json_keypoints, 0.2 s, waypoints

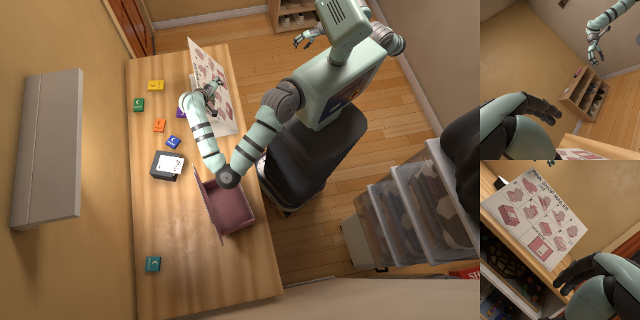R 329 -207 170, 17 31 -94, 46 82 35, 39, tips 13 14 104, 18 65 105, 3 65 105. L 266 334 309, 16 -30 -94, -48 81 -34, 77, tips 13 6 104, 18 -84 105, 4 -84 105. Base. Camera -366 658 1300, 32 -21 -93, -60 -80 -2
{"right": {"points": [308.1, -243.7, 282.7, 315.0, -230.9, 160.0, 342.0, -182.6, 180.8], "thumb": [12.6, 13.5, 104.3], "index": [18.2, 65.2, 105.0], "middle": [3.4, 65.4, 105.2]}, "left": {"points": [246.4, 370.5, 421.6, 242.3, 373.5, 292.2, 289.4, 295.3, 325.4], "thumb": [12.8, 5.6, 104.5], "index": [18.0, -84.4, 105.3], "middle": [3.6, -84.0, 105.2]}, "base": [0.0, 0.0, 0.000]}

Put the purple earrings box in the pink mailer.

{"right": {"points": [307.6, -243.8, 283.3, 314.7, -231.0, 160.5, 341.7, -182.7, 181.4], "thumb": [12.8, 13.8, 104.4], "index": [18.2, 65.3, 105.0]}, "left": {"points": [253.9, 410.5, 456.6, 246.6, 417.2, 327.5, 297.9, 339.9, 357.4], "thumb": [12.9, 6.0, 104.3], "index": [17.9, -84.3, 105.3], "middle": [3.7, -84.4, 105.1]}}
